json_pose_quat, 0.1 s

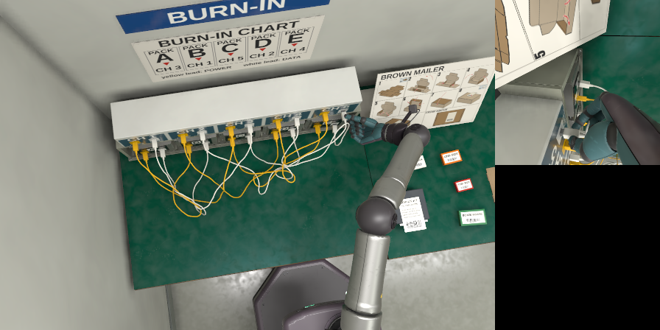R 728 -156 193, 61 79 -3, -12 5 -99, 1, tips 13 36 124, 16 58 126, 7 45 63, -10 43 56, -22 41 51. Base. Camera 363 250 1581, 18 -3 -98, -16 -99 0
{"arm": {"position": [0.728, -0.156, 0.193], "rotation": [0.672, -0.664, 0.275, -0.179], "gripper": 0.001, "thumb": [0.013, 0.036, 0.124], "index": [0.016, 0.058, 0.126], "middle": [0.007, 0.045, 0.063], "ring": [-0.010, 0.043, 0.056], "little": [-0.022, 0.041, 0.051]}, "base": [0.000, 0.000, 0.000]}

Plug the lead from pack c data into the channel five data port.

{"arm": {"position": [0.734, -0.154, 0.196], "rotation": [0.676, -0.658, 0.284, -0.169], "gripper": 0.000, "thumb": [0.018, 0.066, 0.110], "index": [0.022, 0.027, 0.110], "little": [-0.021, 0.041, 0.052]}}
